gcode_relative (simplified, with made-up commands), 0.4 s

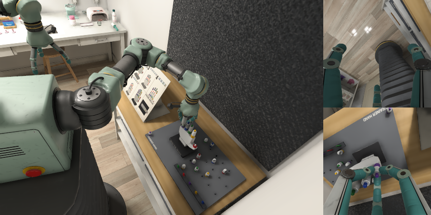R 154 -599 163, 0 0 -100, 78 -62 0, 10, tips 0 -14 144, 11 6 144, -11 7 144. L 482 -13 336, 0 0 -100, 0 -100 0, 142, tips 0 82 147, 71 -41 147, -71 -41 147. Base. Camera -326 -277 820, 65 -26 -71, -26 -96 11

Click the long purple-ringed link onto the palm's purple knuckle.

T1 G91 G1 X0.1 Y-0.1 Z2.1 A0.0 B0.0 C0.0 S16.6
T1 M100 (thumb) 0.0 -32.5 19.7
T1 M100 (index) 37.1 21.8 32.5
T1 M100 (middle) -37.3 22.0 31.9
